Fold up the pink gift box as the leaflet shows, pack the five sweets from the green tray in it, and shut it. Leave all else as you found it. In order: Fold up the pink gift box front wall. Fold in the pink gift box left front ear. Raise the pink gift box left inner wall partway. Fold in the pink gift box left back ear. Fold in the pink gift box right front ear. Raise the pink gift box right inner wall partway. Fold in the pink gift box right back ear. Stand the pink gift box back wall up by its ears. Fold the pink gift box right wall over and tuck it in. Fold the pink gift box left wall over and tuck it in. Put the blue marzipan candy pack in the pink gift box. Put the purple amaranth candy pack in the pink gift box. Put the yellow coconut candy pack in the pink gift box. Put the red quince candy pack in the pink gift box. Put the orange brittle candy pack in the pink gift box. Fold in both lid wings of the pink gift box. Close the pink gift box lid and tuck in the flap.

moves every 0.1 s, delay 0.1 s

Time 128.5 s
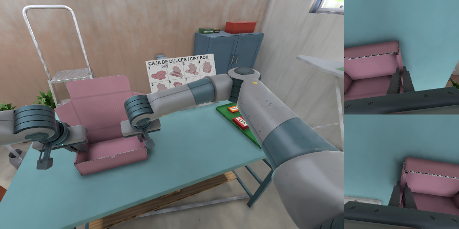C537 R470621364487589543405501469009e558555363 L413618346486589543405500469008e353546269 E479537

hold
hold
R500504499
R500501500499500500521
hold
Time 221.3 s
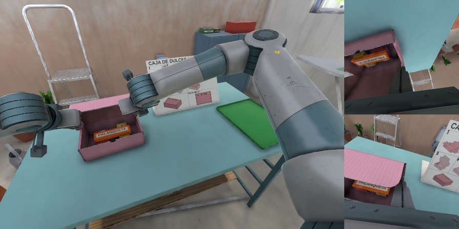C537 R463597381470572562588495548002e563529358 L408596357477572565404495471003e353553268 E479537

L501500499
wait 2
R497500498499508503500 L505499501502491496500
R493499496498514506500 L508499502503484493500
R492499498499514507500 L507498504504485494500
R495499501502508505500 L503499506505492498500
R497502503506503504500 L500501507507498501500
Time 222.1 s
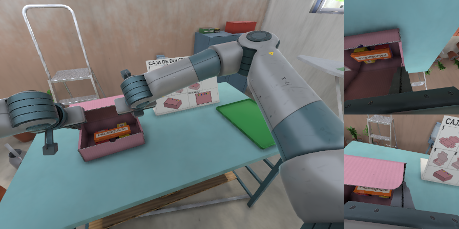C537 R461596380474572564593502535002e558530359 L410596358472572563409501458003e356554274 E479537

R498505504508502504500e493507502 L498505507509501503500
R498509504511502504500e491510503 L498509508511502504500
R498511505512502505500 L497510508512502505500
R498512504514501505500 L498511507513502506500
R499512504514501505500 L498511507514502506500
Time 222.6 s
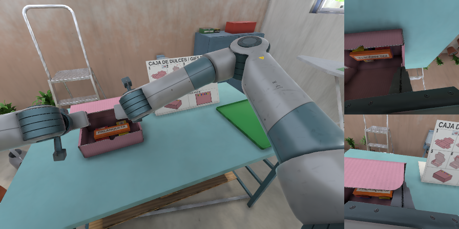C537 R460600382472561574594503533002e554536360 L409599362469561573409503459003e356561272 E479537

R498511504513501505500 L498510507513502505500
R498510503511501504500 L498509505511501504500
R499509501508501503500 L500508503508501503500
R500508499506500503500 L501507500506500502500e500509499
L501505499
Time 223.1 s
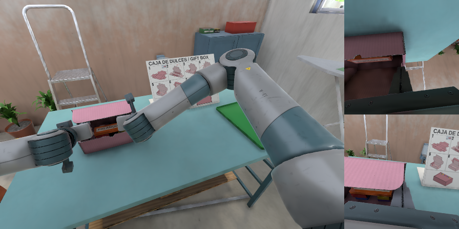C537 R459604384470546584595503532002e551543361 L408603365467546582408504461003e355569271 E479537

hold
hold
hold
L501500499500501501522
hold
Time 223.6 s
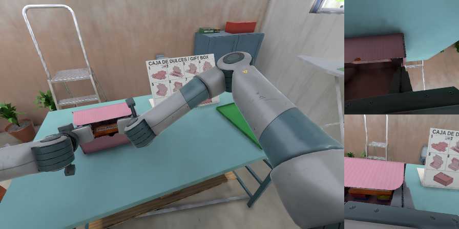C537 R459605384470544585595504532002e550544361 L408604365467544583408504461003e355569271 E479537

hold
hold
L503496491
L509488476
L502482465500500500516
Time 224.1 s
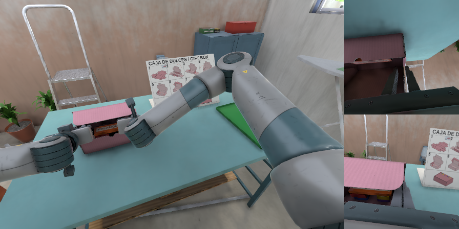C537 R459605384470544585595504532002e550544361 L409603362467544584408503462025e355568270 E479537

L484481463e480487469
L469481472495505502540e470475450
L467478484488515504540e468461439
L477474494481523506540
L489472499478528507531
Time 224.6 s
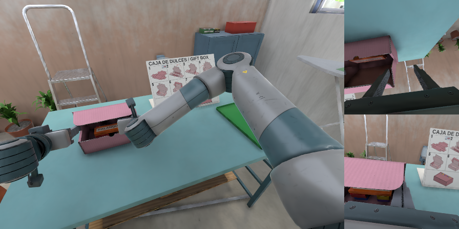C537 R459605384470544585595503532002e550544361 L400594352476553582403495475109e344557251 E479537

R500501499 L498471502477530507500
L501471503476531507500
L503471504476531507500
L505472504476531507500
L508476506477530508500
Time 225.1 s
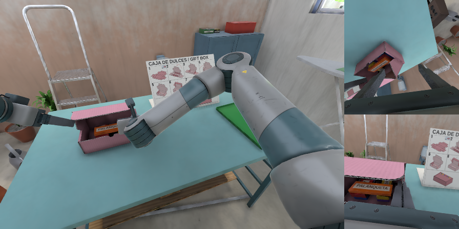C537 R459605384470544585595503532002e550544361 L399582353503578563404484524112e344539246 E479537

L512480509477530508500
L520487515476531508500
L528494522476531508500
L535501528476530508500
L537506530476530508500e563486580
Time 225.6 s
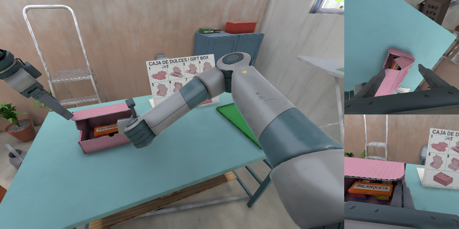C537 R459605384470544585595503532002e550544361 L407577360514595527428491569112e358529270 E479537

L537506530477530508500
L536506530478529508500
L532510526481526508496
L524523518486519506500
L514532510491512504500
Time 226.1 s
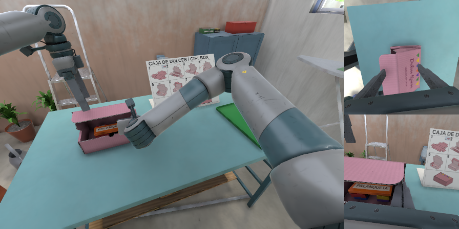C537 R459605384470544585595503532002e550544361 L421581372508599490461512591108e389528299 E479537

L504533506495505502500
L500524505
L499514503
hold
hold
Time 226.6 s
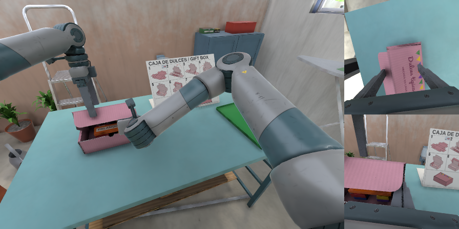C537 R459605384470544585595503532002e550544361 L423590374506599485466516593108e394533304 E479537

hold
R500500499500500500522 L500502500500500500500
hold
hold
hold
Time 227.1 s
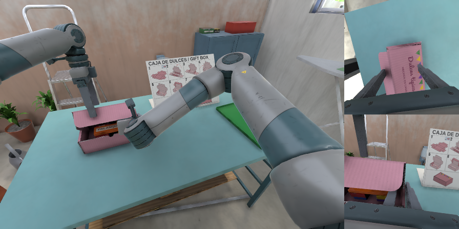C537 R459605384470544585595503532024e550544361 L423590375506599484466517592108e394534304 E479537

R501500498
R505494487e499493499
R511486473e498488498
R524482474e514485499 L500501499
R540484489500500500540e536487499 Le499497498
R554486510500501500540e562488498
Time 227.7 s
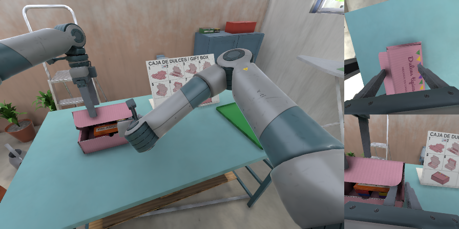C537 R464600377470544585595503532027e554540361 L423590375506599485466516592108e394533304 E479537

R560488523499501500540e577489494
R558487527500500500525e576490488 L502507496498500499500
R552487526500500500500e571490485 L503515492494500498500
R544487523 L504523488493500498500
R538488521 L505524487494500498495
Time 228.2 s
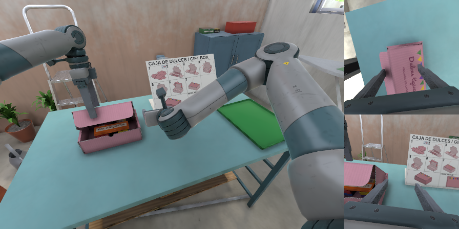C537 R487595386470544585595504532090e584536356 L423593373507598481466521592108e395536305 E479537

R526492514 L504518487
R514495507 L503510489501500500504
L502505491
L502503492501500500513
L502501494
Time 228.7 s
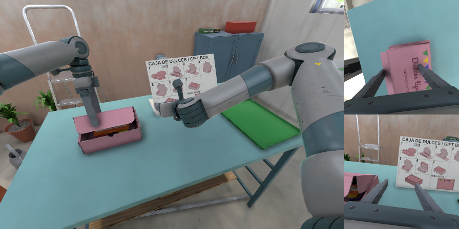C537 R496592391470544585595504532090e594536353 L425598369508597479466522591121e390538303 E479537

hold
hold
hold
hold
L500503498504500502488
L500506498508500503500
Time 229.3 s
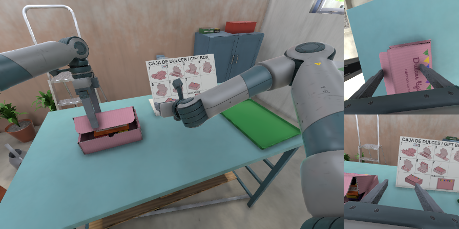C537 R496592391470544585595504532090e594536353 L425598368508598479466522591122e389538302 E479537

L499507499510500504500
L498507501510500503489
L498506503508500503500
L498505504506500502490
L498503504
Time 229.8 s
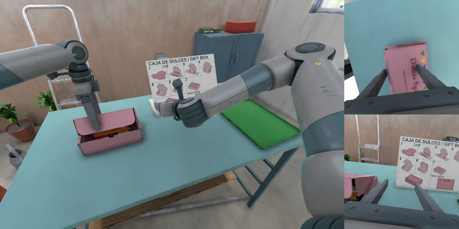C537 R496592391470544585595504532090e594536353 L424600369502600493465507593091e383537298 E479537

L498502504
L498502503501500500500
hold
L500501500
L500501499501500500491
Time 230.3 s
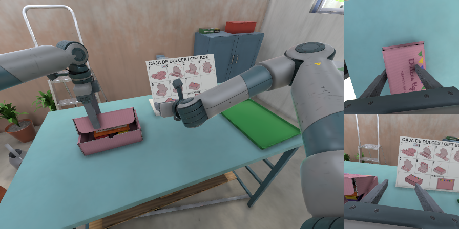C537 R496592391470544585595504532090e594536353 L424601370502600495465506593090e383537299 E479537

hold
hold
L500501499
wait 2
L501503497500500501503e500498499
L502505495501500501500e497498497
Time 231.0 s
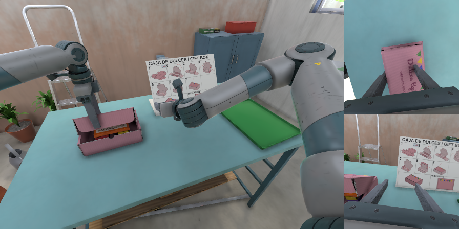C537 R496592391470544585595504532090e594536353 L424601370502600495465505593082e383537298 E479537

L502507494503500502500
L502509493505500502500
L502511493507500502500
L502513492507500502500
L502514492508500503500
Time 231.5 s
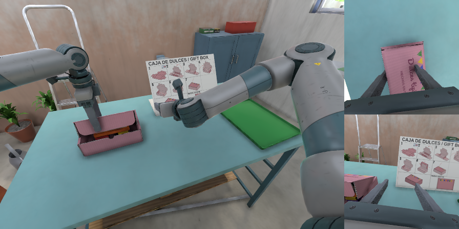C537 R496592391470544585595504532090e594536353 L424603369499600504465496593086e378536295 E479537

L503514492506500503505
L503512490500500500500
L504509489494500497512
L504508489490500496500
L504506489490500496503
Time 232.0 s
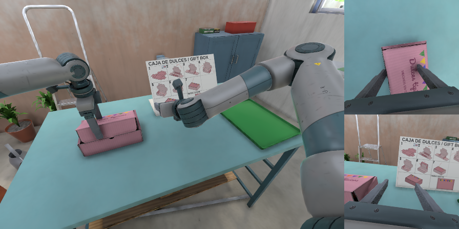C537 R496592391470544585595504532090e594536353 L425607366497600508464491593105e376538293 E479537

L506498483e503497502
L510490474495500498500
L514490461
L516496455498500499500
L513511463497500499500
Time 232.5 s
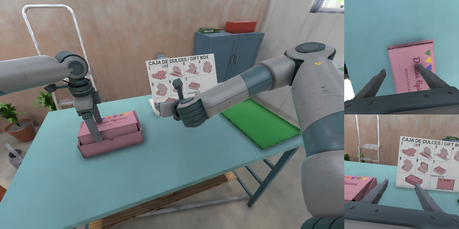C537 R496592391470544585595504532090e594535353 L429604356500600501464499593108e374536290 E479537

L508522477496500499500
L504524490
L501519496
L501510498e501503502
hold
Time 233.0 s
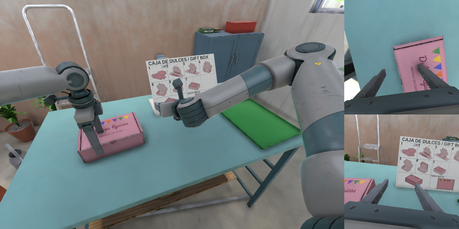C537 R496592391470544585595504532090e594535353 L432611349501600498464502593108e372539290 E479537

hold
hold
hold
L500507498
L500509498
L500510498
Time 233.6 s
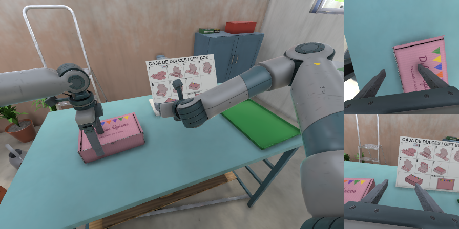C537 R496592391470544585595503532090e594536353 L432611349500600499464501593108e372539290 E479537

L500506498
L500488498
L498467496
L487452489
L474450480e483475475
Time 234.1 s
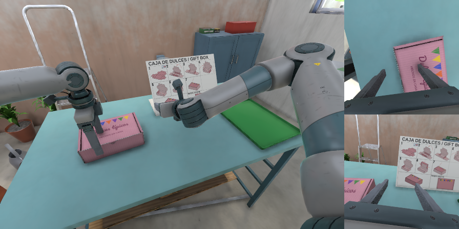C537 R496592391470544585595503532090e594536353 L432606348501600498464502593108e372535288 E479537

L463460473e475479466
L458469471
L460476471
L464480473499500500500
L468483476
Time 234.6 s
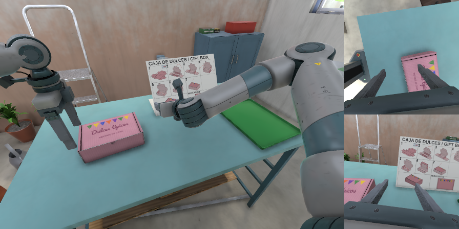C537 R496592391470544585595504532090e594536353 L416590338501600498464503593108e360529273 E479537

L472485480
L481490487
L491495493
hold
hold
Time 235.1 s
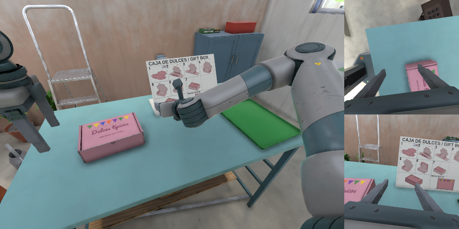C537 R496592391470544585595503532090e594536353 L407585332501600497464503593108e356528266 E479537

hold
hold
hold
L500501499
hold
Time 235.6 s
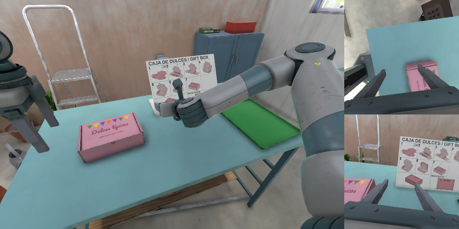C537 R496592391470544585595503532090e594536353 L407585332501600497464503593108e356528266 E479537

hold
L500501499
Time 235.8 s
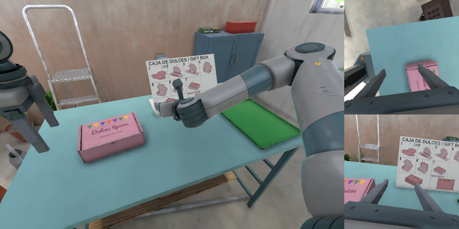C537 R496592391470544585595503532090e594536353 L407585332501600497464503593108e356528266 E479537

done
